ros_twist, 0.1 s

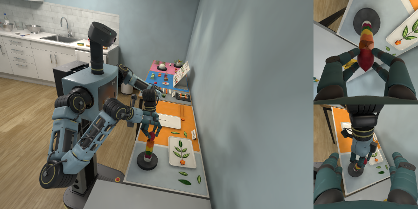R 371 -108 357, 32 74 -59, 93 -13 34, 112, tips 19 -66 131, 19 66 131, -19 66 131, -19 -66 131. L 410 -51 227, 25 -25 -94, 68 73 -1, 23, tips 19 20 131, 19 -20 131, -19 -21 131, -19 21 131. Base. Camera 537 -728 827, -16 85 -51, 95 27 15

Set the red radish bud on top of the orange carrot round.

right_twist: {linear: {x: 0.000, y: 0.000, z: 0.000}, angular: {x: 0.00, y: 0.00, z: 0.00}}
right_gripper: {position: 0.112}
right_thumb: {thumb_x: 0.000, thumb_y: 0.000, thumb_z: 0.000}
right_index: {index_x: 0.000, index_y: 0.000, index_z: 0.000}
right_middle: {middle_x: 0.000, middle_y: 0.000, middle_z: 0.000}
right_ring: {ring_x: 0.000, ring_y: 0.000, ring_z: 0.000}
left_twist: {linear: {x: 0.004, y: 0.004, z: -0.033}, angular: {x: 0.00, y: 0.00, z: 0.00}}
left_gripper: {position: 0.020}
left_thumb: {thumb_x: 0.000, thumb_y: 0.000, thumb_z: 0.000}
left_index: {index_x: 0.000, index_y: 0.000, index_z: 0.000}
left_middle: {middle_x: 0.000, middle_y: 0.000, middle_z: 0.000}
left_ring: {ring_x: 0.000, ring_y: 0.000, ring_z: 0.000}
cmd_vel: {linear: {x: 0.000, y: 0.000}, angular: {z: 0.00}}
